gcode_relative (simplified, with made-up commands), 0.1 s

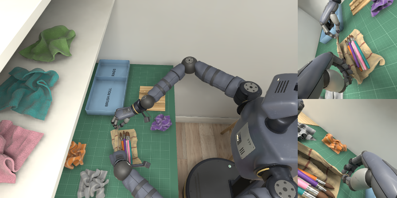R 708 -155 844, 37 19 -91, 89 23 40, 0, tips 16 42 123, 23 55 125, 6 55 124, -10 42 58, -22 41 52. L 661 57 840, 12 3 -99, -27 96 0, 0, tips 16 -42 122, 23 -57 124, 7 -57 124, -10 -43 56, -22 -42 51. Base. Camera 513 447 1840, 3 -63 -78, -100 -4 0

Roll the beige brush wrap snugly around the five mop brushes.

T1 G91 G1 X-4.6 Y-0.7 Z-0.7 A-0.1 B-1.1 C-0.6 S0.2
T2 G91 G1 X-3.8 Y-0.2 Z-0.3 A0.0 B0.0 C-0.7 S0.0
